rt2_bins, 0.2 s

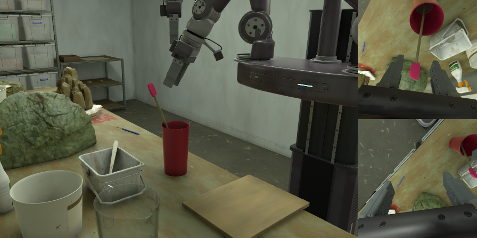R 242 -396 395, 0 0 -100, 57 82 1, 94. L 363 -237 284, 32 -30 -90, 80 60 9, 52. Camera 910 543 455, -57 -77 -29, -81 59 0

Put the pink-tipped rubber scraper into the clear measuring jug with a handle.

0 128 128 128 128 128 128 0 129 126 127 127 126 124 115
